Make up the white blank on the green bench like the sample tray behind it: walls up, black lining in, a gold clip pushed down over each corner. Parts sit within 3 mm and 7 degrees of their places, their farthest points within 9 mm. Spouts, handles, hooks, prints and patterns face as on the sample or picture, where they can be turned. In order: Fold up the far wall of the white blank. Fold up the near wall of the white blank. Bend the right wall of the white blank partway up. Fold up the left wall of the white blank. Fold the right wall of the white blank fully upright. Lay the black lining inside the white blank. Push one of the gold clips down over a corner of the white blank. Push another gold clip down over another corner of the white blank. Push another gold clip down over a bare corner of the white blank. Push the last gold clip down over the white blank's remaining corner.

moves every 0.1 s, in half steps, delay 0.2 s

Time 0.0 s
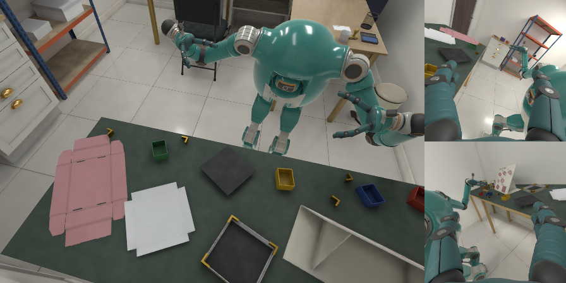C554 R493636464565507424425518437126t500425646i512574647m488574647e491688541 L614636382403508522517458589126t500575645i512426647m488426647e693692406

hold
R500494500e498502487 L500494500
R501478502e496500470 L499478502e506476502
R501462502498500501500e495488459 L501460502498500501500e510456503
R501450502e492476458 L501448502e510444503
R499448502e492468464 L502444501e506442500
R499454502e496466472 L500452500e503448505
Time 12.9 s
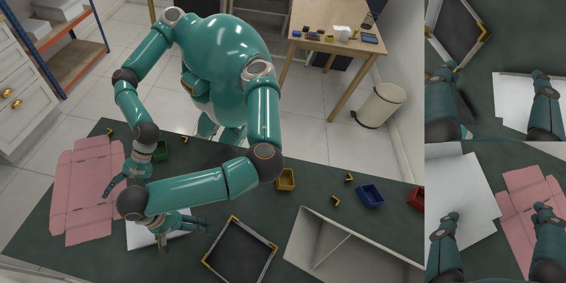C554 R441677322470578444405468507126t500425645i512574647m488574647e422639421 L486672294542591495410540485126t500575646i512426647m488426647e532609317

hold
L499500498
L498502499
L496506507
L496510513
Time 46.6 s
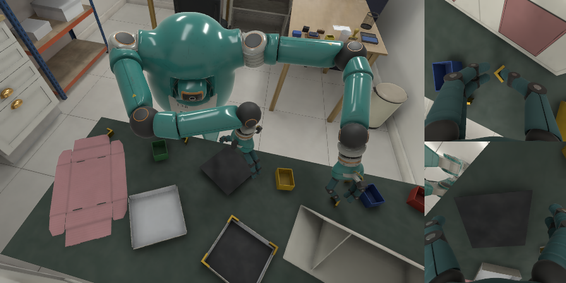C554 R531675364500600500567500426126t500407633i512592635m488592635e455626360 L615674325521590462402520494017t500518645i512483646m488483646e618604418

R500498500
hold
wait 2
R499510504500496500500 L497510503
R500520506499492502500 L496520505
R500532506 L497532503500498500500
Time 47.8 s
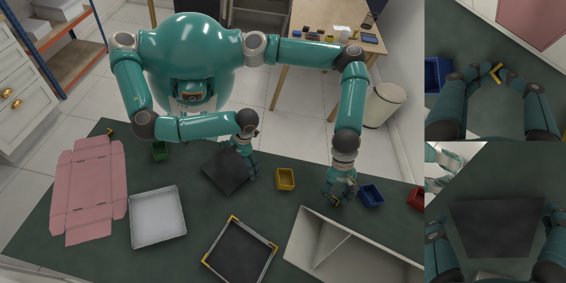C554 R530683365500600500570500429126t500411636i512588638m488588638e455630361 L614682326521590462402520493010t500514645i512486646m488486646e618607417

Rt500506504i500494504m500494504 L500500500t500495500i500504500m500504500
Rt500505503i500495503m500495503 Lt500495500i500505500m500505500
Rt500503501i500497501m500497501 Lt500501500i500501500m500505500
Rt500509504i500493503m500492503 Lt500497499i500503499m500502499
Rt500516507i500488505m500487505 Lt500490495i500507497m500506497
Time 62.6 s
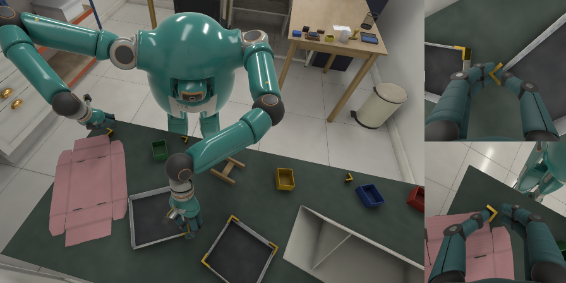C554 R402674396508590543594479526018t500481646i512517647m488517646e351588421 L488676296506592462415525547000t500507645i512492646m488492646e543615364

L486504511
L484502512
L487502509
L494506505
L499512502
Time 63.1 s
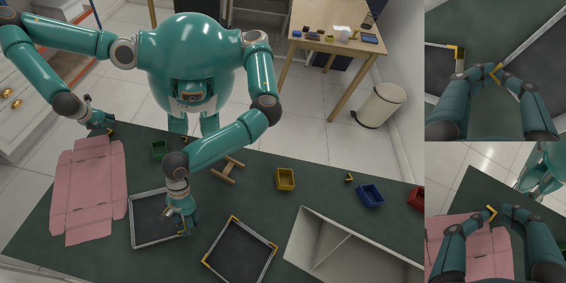C554 R402674396508590543594479526018t500481646i512517647m488517646e351588421 L484677299506592462415525547000t500507645i512492646m488492646e541616364

L500516500
L498516499
L498514499
L498512501
L498510501
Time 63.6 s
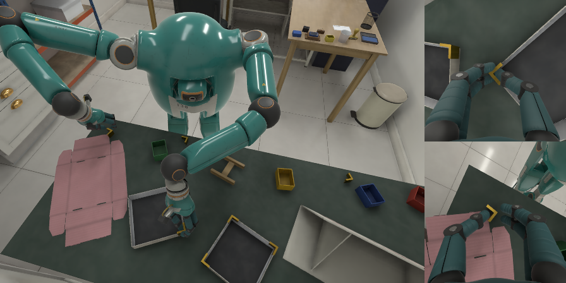C554 R402674396508590543594479526018t500481646i512517646m488517646e351588421 L484681299506592462415525547000t500507645i512492646m488492646e541618364

hold
L500504500
hold
hold
L500502500t500490495i500510496m500510496
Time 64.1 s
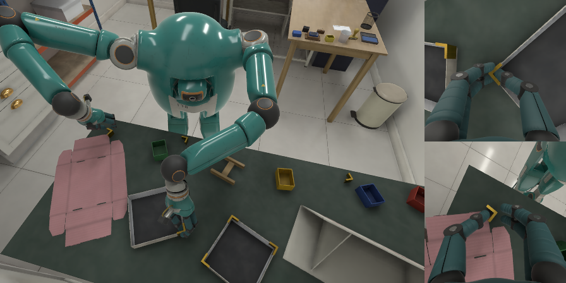C554 R402674396508590543594479526018t500481646i512517646m488517646e351588421 L484682299506592462415525547000t500506645i512492646m488492646e541618364

L500500500t500497499i500503499m500503499
Lt500501500i500499500m500499500
L500498500t500502500i500498500m500498500
R500500500 L500494500t500503500i500497500m500497500
L500488500t500504500i500497500m500496500
L500478500t500510500i500492500m500492500
L504472501i500495500
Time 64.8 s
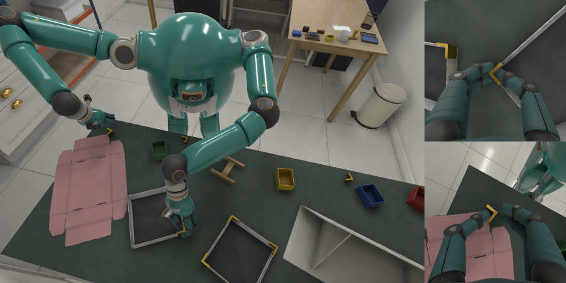C554 R402674396508590543594479526018t500481646i512517646m488517646e351588421 L484680299506592462415525547004t500510645i512488647m488488646e541618364

L523474507497502503500m500497500
L546478514496502505500
L573478520496502507500
L590476527495504509500
L598478529494504507500
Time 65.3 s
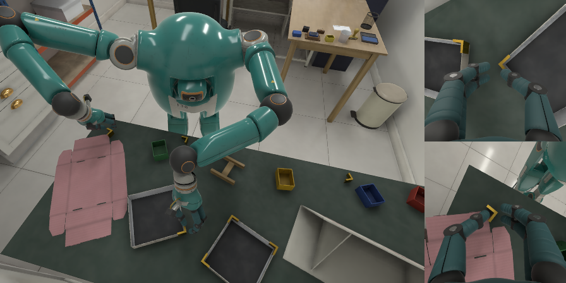C554 R402674396508590543594479526018t500481646i512517647m488517646e351588421 L493673302502591459415523547018t500518645i512483647m488483646e555614365

L598480529494502505500
L597484531497502503500
L598486529496502499500
L598488529
L598488529497500495500
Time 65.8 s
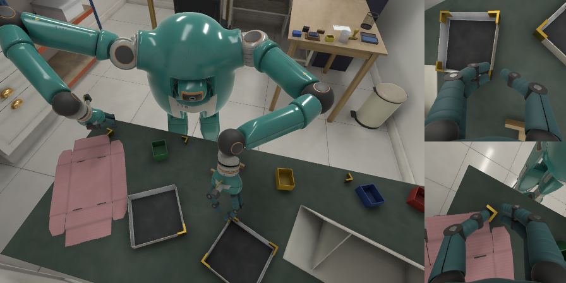C554 R402674396508590543594479526018t500481646i512517647m488517646e351588421 L520668311498589454415523548018t500518645i512483647m488483646e585610376

L598492529498500493500e568478558
L598494529500500494500
L598496529500500492500
L598498529501500490500
L596496528501498490500
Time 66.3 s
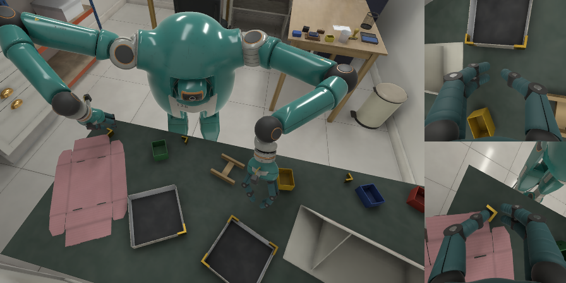C554 R402674396508590543594479526018t500481646i512517647m488517646e351588421 L547666319503588452417529548018t500518645i512483647m488483646e604606393

L598498529503498490500
L598500529503498488500
L598504529503498488500
L598504529505498491500
L598506529505498491500
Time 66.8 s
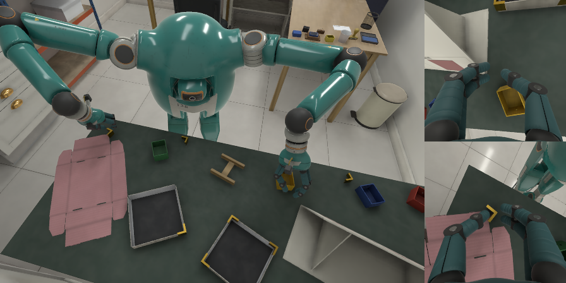C554 R402674396508590543594479526018t500481646i512517647m488517646e351588421 L575665328512588454420536548018t500518645i512483647m488483646e615602411

L598506527505500491500
L596510528506500493500
L596510528506500493500
L598512527506500495500
L598514527507500498500
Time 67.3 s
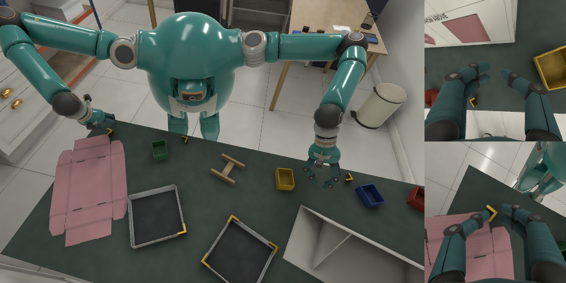C554 R402674396508590543594479526018t500481646i512517647m488517646e351588421 L602667337519589459422539549018t500518645i512483647m488483646e620599427

L596518528
L596520528503502503500
L594522528505502506500
L575518522503502503500
L550514515501502502500
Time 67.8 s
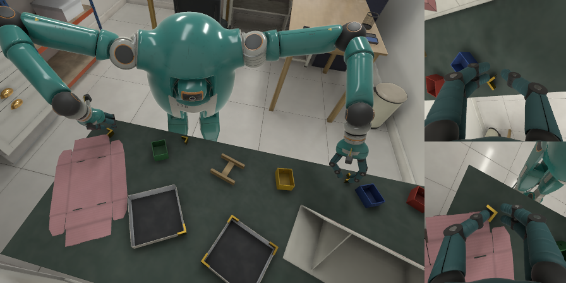C554 R402674396508590542594479526018t500481646i512517646m488517646e351588421 L629672345517591463422535552018t500518645i512483647m488483646e621597438

L525508507
hold
hold
hold
hold
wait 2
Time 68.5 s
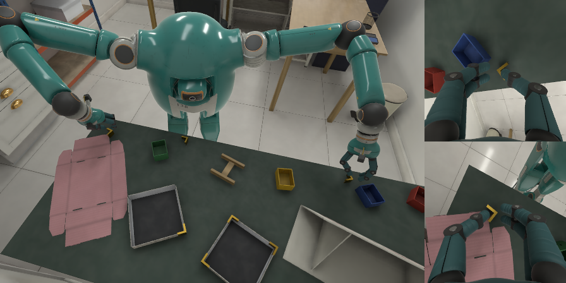C554 R402674396508590543594479526018t500481646i512517647m488517646e351588421 L635674347515592464422534553018t500518645i512483647m488483646e621596439

L498500499
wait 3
R500510500501498502500 L499510502
R500520500501496502500 L498520506
R500530500502496501500 L496530505
R498534501t500505500i500496500m500496500 L497534503t500497500i500504500m500503500
R498528501i500495500 L499530502t500496500i500505500m500504500
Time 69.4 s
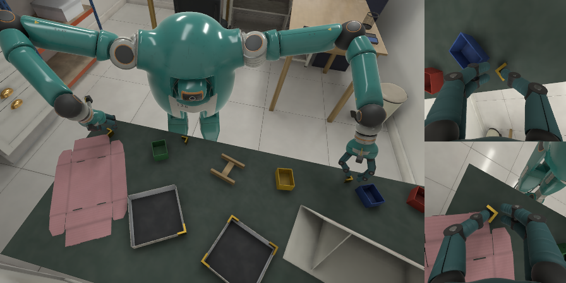C554 R402677396506590543594480528018t500481646i512517647m488517646e350592418 L635677348515592464422534553018t500518645i512483647m488483646e621597438

R500520500t500505500i500495500m500495500 L502520501i500505500m500504500
Rt500505500i500495500m500495500 Lt500496500i500505500m500504500
Rt500505500i500495500m500495500 L500504500t500496500i500505500m500504500
R500500500t500505500i500495500m500495500 Lt500496501i500505500m500504501
Rt500505500i500495500m500495500 Lt500496501i500505500m500504501
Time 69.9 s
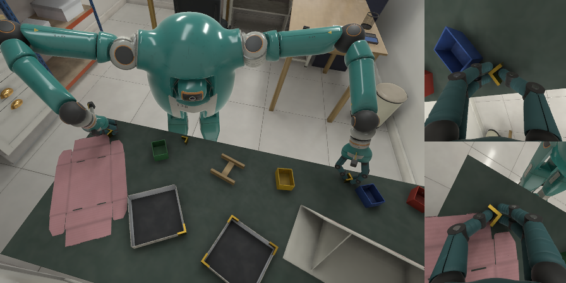C554 R402683397506590544594480528005t500488646i512511647m488511647e349596417 L635683348515592464422534553007t500513645i512489647m488488646e621599437

Rt500502499i500498499m500499499 Lt500498500i500505500m500505500
R500498500t500506497i500495498m500496498 L500498500t500498499i500503499m500502499
R500486500t500510494i500492496m500493496 L500486500t500493496i500506496m500505497
R500470500t500512494i500492496m500492496 L500470500t500488494i500509495m500507496
R502454501i500491496m500491497 L500454500t500491496i500506497m500505498
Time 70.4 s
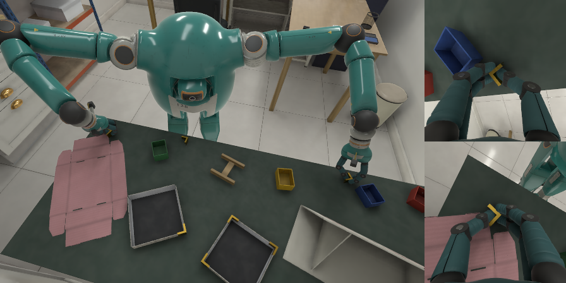C554 R402682397506590544594480528000t500491646i512508647m488509646e349595417 L635683348515592464422534553001t500511646i512493647m488492647e621598438

R502444501t500508497i500494498m500493498 L500444500
R500452500 L500452500
R502468501i500494497 L500468500
R502484501m500494497 L502484501
hold
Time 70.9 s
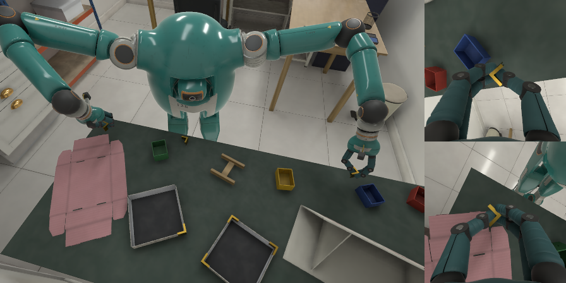C554 R402670397506590543594480528000t500492645i512507647m488508646e351587422 L634671348515592464422534553000t500509645i512494646m488493646e621595441

hold
hold
R500496492497492497500 L476496497500492500500
R502492486493484494500 L449490497501482502500
R504490478491476489500 L422484496499474502500
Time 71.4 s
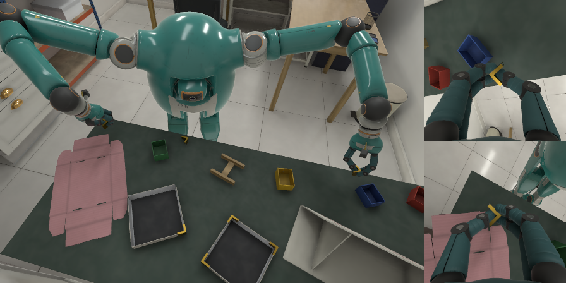C554 R402669396506590543594480529000t500492645i512507646m488508646e351586422 L634669348516592464422534552000t500509645i512494646m488493646e621595441

R506488473489470486500 L406480495497468503500
R505486470489468488500 L397482497496468507500
R505486470489466488500 L393486495493468510500
R507488469489466488500 L395488496490470512500
R507488469488468490500 L395490496489472516500
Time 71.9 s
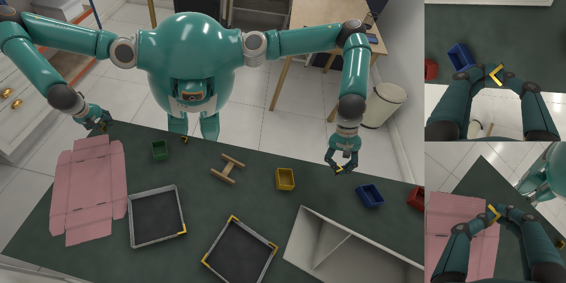C554 R403666389505593536581474554000t500492645i512507646m488508646e351589420 L610665347521592466410532529000t500509645i512494646m488493646e621596435

R507488469488468490500 L395492496490474518500
R506488466488466490500 L395494496490474520500e488510449
R506488464488466490500 L395494496489476522500
R506490464488466490500 L395496496491476522500
R506490466488466492500 L397498495493476523500
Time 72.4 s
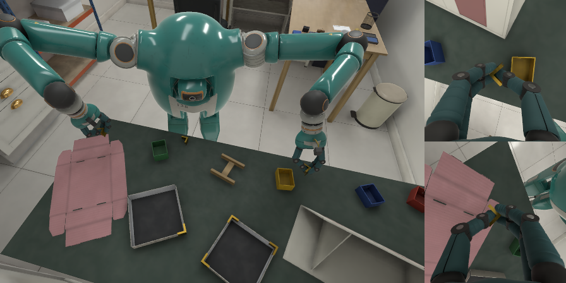C554 R405662380505596527556475579000t500492645i512507646m488508646e350594416 L581662345517591461402519502000t500509645i512494646m488493646e619600422

R506490464487466494500 L395500494495476524500
R509492463489466495500 L395500496497476524500
R509492463489466495500 L395502496500478523500
R507492462489466495500 L393502494502478521500e450520421
R507492462489466495500 L395504494506476521500e440516420
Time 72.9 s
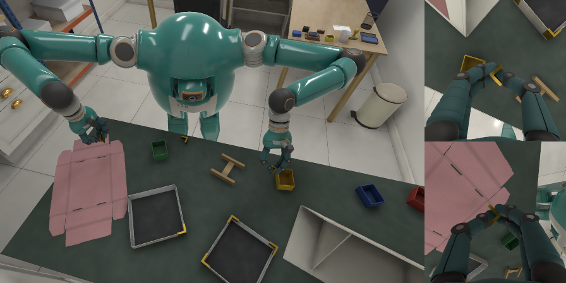C554 R407660370504598518525481595000t500492645i512507646m488508646e350601410 L551662343506591459402497479000t500509645i512494646m488493646e611607402

R507492462489466495500 L395506494509474517500
R508494461488466497500 L395508494511474514500
R508494461488466499500 L393510494514472510500
R508494461488464499500 L393512494517470507500
R508494461488464499500e509512478 L398512493520472504500
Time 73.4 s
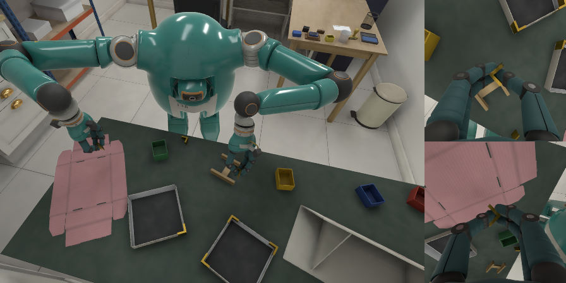C554 R410658359504600509492492599000t500492645i512507646m488508646e351608402 L522663341500594466412484455000t500509645i512494646m488493646e590612380

R508494461490466499500 L404514494521472498500
R508494461490466499500 L410516494521472494500
R508496461489466501500 L417518492520474489500
R508494461487466502500 L423516494520474487500
R508496461489464501500 L428516495521474485500e384488489
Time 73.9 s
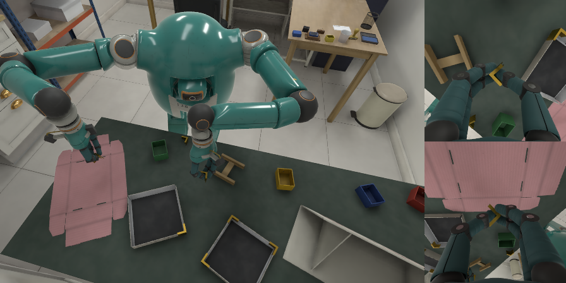C554 R412656347504600500459502591000t500492645i512507646m488508646e354612395 L495668339509599486428497431000t500509645i512494646m488493646e558615366

R508496461489464501500 L435518493520476483500e386478498
R508496459489466503500 L442518493518478482500e386484506
R508496459488466505500 L456514495515482486500e405492511
R508494461488466505500 L472508496509488490500e433494514
R508496461490466505500 L488504497
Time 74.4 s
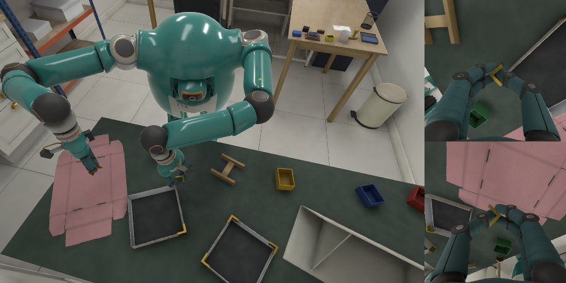C554 R415655336503599490431509572000t500492645i512507646m488508646e358616389 L477673338525596510447522418000t500509645i512494646m488493646e528612366

R508496461490466505500 L498502499
R509498461489466507500 L500500500498500499500
R508496461488464507500
R508496461488464507500 L500500500
R508498461489466509500
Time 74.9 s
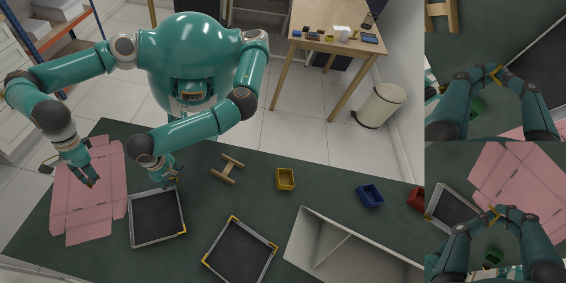C554 R417654325502598481411511544000t500492645i512507646m488508646e362618384 L475673338528595513451526417000t500509645i512494646m488493646e523612367

R508498461489466509500
R507498462489466509500
R507496462491468510500
R507496462490468512500
R507498462488466511500
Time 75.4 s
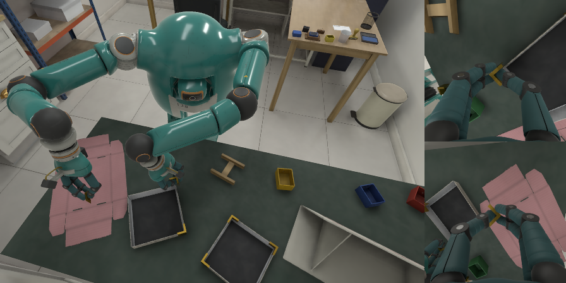C554 R419653315502596473401507515000t500492645i512507646m488508646e365618380 L475673338528595513451526417000t500509645i512494646m488493646e524612366

R506498464488466511500
R506498466490468514500
R506498464490468514500 Lt500491496i500505498
R506496464490468514500t500509496i500495498m500493497
R506496466489468516500
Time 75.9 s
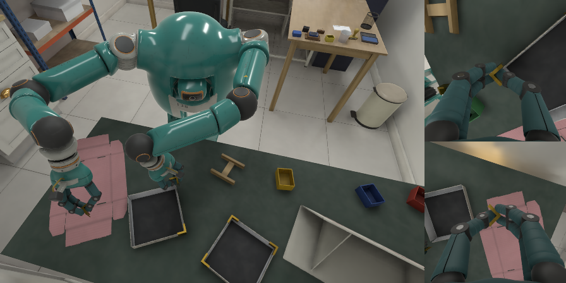C554 R421652303502593463402494480000t500492645i512507646m488508646e370619376 L475673338528595513451526417000t500509645i512494646m488493646e524612367

R507498469489468516500
R507498469489468516500
R505496468491468516500
R503496468490470518500
R507498471490470518500
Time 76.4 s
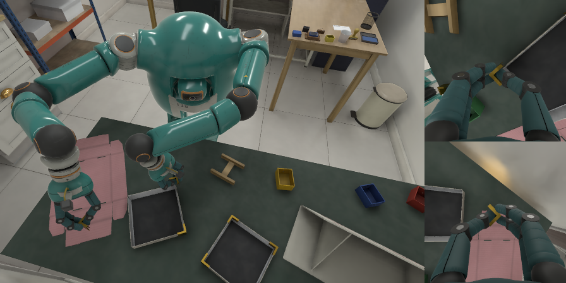C554 R424651294501589454415477453000t500492645i512507646m488508646e373619373 L475673338528595513451526417000t500509645i512494646m488493646e524612366

R506498473490470518500
R504496478492476514500
R502498486495484509500
R500498492497492503500
hold
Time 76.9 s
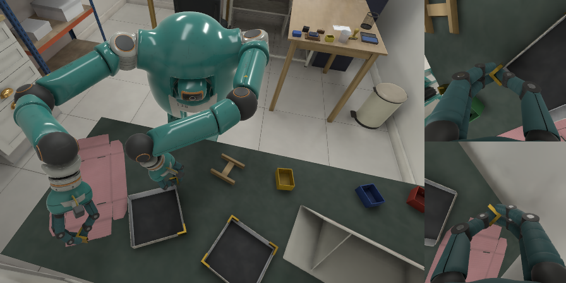C554 R425650286501585447434461436000t500492645i512507646m488508646e375618371 L475673338528595513451526417000t500509645i512494646m488493646e524612366

hold
hold
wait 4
L500504500502500499500
L498508499503500497500
L498512499
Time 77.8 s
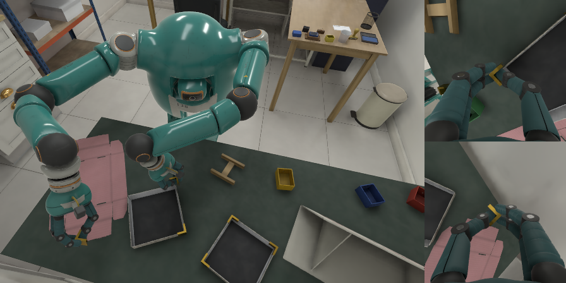C554 R425650286501585447436460435000t500492645i512507646m488508646e375618371 L475673338528595513451526417000t500509645i512494646m488493646e523612367

L499512498501502496500
L499510498
L497510497
L497508491
L496504486
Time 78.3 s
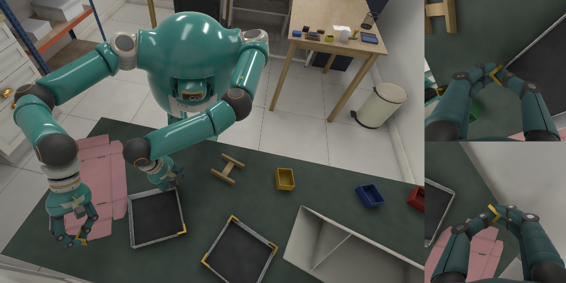C554 R425650286501585447436460435000t500492645i512507646m488508646e375618371 L475676337530594514451529418000t500509645i512494646m488493646e520614367

L494500486
L494502486
L497506491
L497508495
L499512498
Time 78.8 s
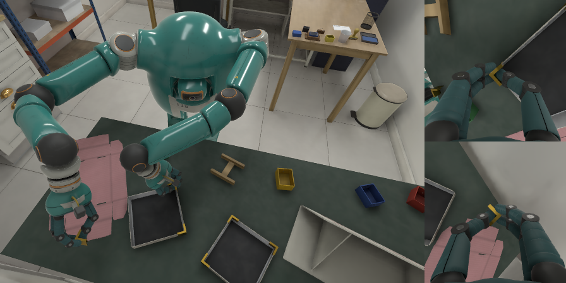C554 R425650286501585447436460435000t500492645i512507646m488508646e375618371 L473678334530594515451529418000t500509645i512494646m488493646e516615369

L501516498
L500516500
L500514500
L498510499
L499508498
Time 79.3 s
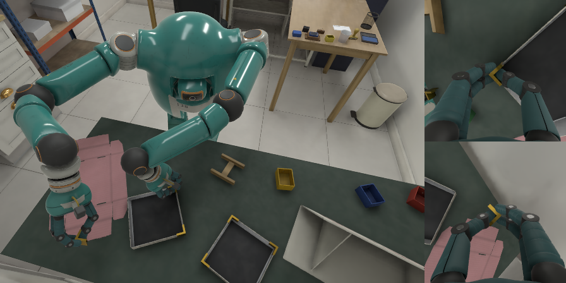C554 R425650286501585447436460435000t500492645i512507646m488508646e375618371 L473681333530594514451529418000t500509645i512493646m488493646e515617369

hold
Lt500491496i500507498
R500502500 Lt500490495i500508497m500506498
Lt500489494i500509496m500507497
R502502501502500501500 Lt500491496i500507497m500506498
R513510498504494499500 Lt500497499i500502499m500502499
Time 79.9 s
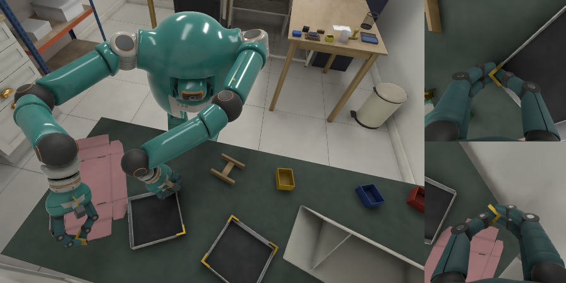C554 R425650286501585447436460435000t500492645i512507646m488508646e375618371 L473682333530594514451529418000t500508644i512493646m488492646e514617369

R528524496509486497500 L500500500t500501500i500499500m500499500
R545544495514480494500 Lt500502500i500498500m500498500
R561558493519476493500 L501498498t500504500i500497500m500497500
R564570494519474491500 L501494498t500505500i500496500m500496500
R560572495515476490500 L500488500t500508501i500491500m500492500
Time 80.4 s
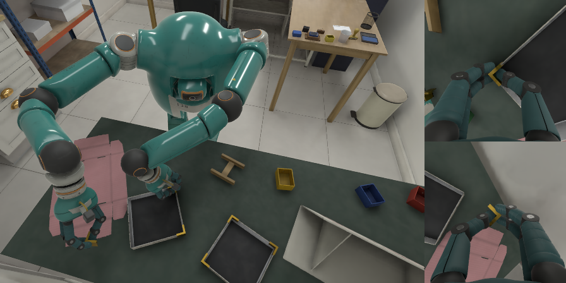C554 R433657286509589455443468425000t500492645i512507646m488508646e381622367 L473682333530594514451529418002t500510645i512491647m488491646e514617369

R543562496511480493500 L500478500t500505501m500491500
R526542497507486496500 L501472502499500502500i500495500m500495500
R513522500503494497500 L502474509498502508500t500501500i500499500m500499500
L503478518494506515500t500501500
L508476529491508522500
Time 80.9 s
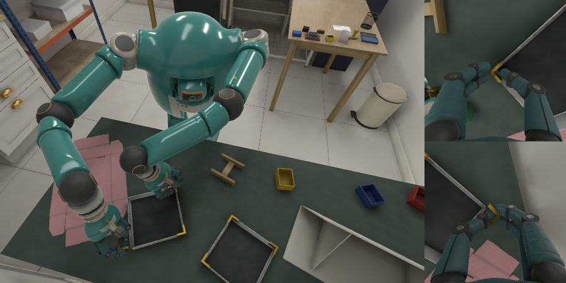C554 R446673285522593469456481412000t500492645i512507646m488508646e388629364 L473677334529595514450527418017t500517645i512483647m488482646e518614368

L511474539490510528500
L511472549487514530500
L512472560485516529500
L514476573487518530500
L517480584490522526500
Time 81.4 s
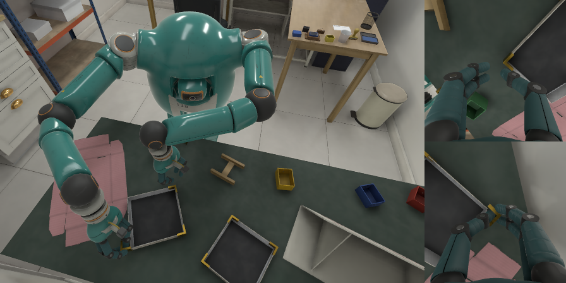C554 R446673285522592469456481412000t500492645i512507646m488508646e388629364 L475670343507600500438505422018t500518645i512483647m488483646e544609364

L517486597496524522500
L517496603503526518500
L518508601514528515500
L516518594521526513500
L515526584526526512500
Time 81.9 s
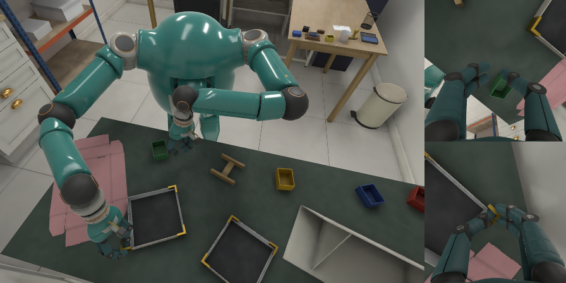C554 R446673285522592469456481412000t500492645i512507646m488508646e388629364 L478666368484599496424485437018t500518645i512483647m488483646e563612367

L513528570525524514500
L509526548521516513500
L505520531516510509500
L502512515509506505500
hold
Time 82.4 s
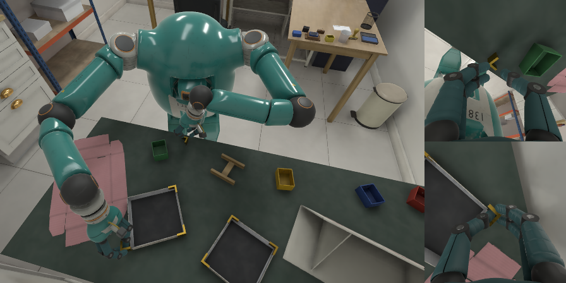C554 R446673285522592469456481412000t500492645i512507646m488508646e388629364 L481673387474594520414487450018t500518645i512483647m488483646e571623370

hold
hold
R506504500502496501500
R510506501502494501500
R513508504502494499500
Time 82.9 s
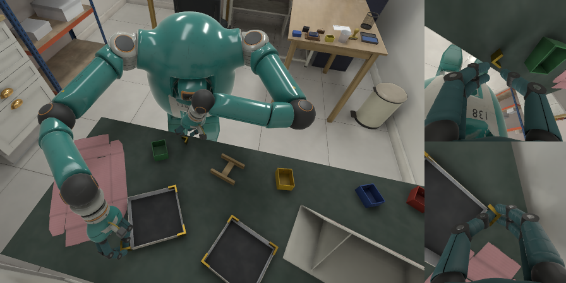C554 R446673285522593469457481412000t500492645i512507646m488508646e389629364 L481674389473593523414487451018t500518645i512483647m488483646e571624370

R512508503502494499500
R508508502500496500500
R503508503
R502508507
R505504510
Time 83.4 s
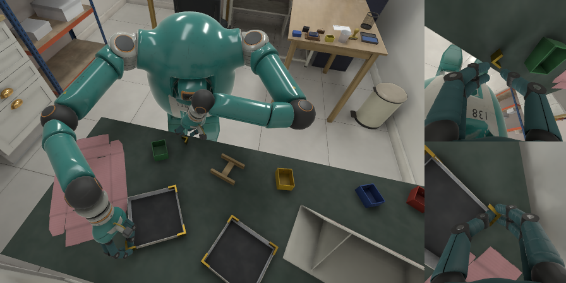C554 R449675286524593471461482410000t500492645i512507646m488508646e390630363 L481674389473594523414487451018t500518645i512483647m488483646e571624370

R507502512
R505502512
R503506509
R501510504
R502514501
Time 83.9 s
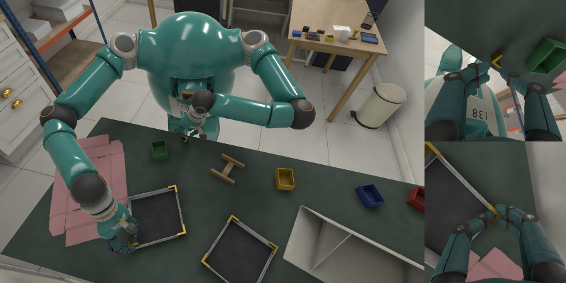C554 R450676289524593471461482410000t500492645i512508646m488508646e388631364 L481674389473594523414487451018t500518645i512483647m488483646e571624370

R502514501
R500514500
R500512500
R499512502
R501510502
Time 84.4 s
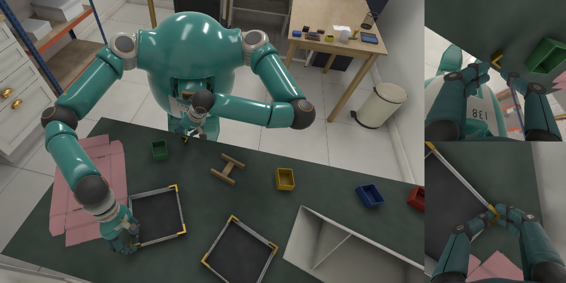C554 R450680289524593471461482410000t500492645i512508646m488508646e388632364 L481674389473594523414487451018t500518645i512483647m488483646e571624370

hold
Rm500492497
Rt500510495i500493497m500491496
Rt500511495i500492497m500490496
Rt500509496i500493498m500492497 L500502500
Rt500503499i500498499m500497499 L498510499
R500500500t500499500i500501500m500501500 L496520499
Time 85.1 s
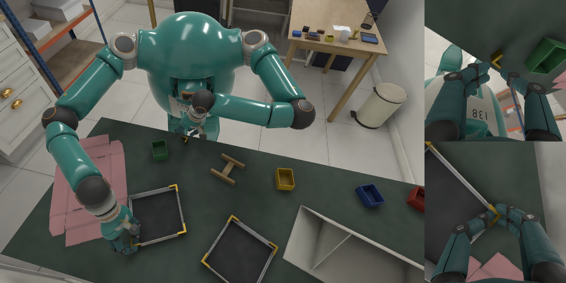C554 R450681289524593471461482410000t500493645i512508646m488508646e388633365 L481674389473594523414487451018t500518645i512483647m488483646e571624370

Rt500497500i500502500m500502500 L494532498498500501500
R500498500t500496500i500503500m500503500 L494538498t500496500i500504500m500504500
R500494500t500495500i500504500m500504500 L498532499t500495500i500505500
R501488498t500492500i500508500m500508500 L500522500t500495500i500505500m500504500
R501478498i500506500 L500510500t500495500i500505500m500504500
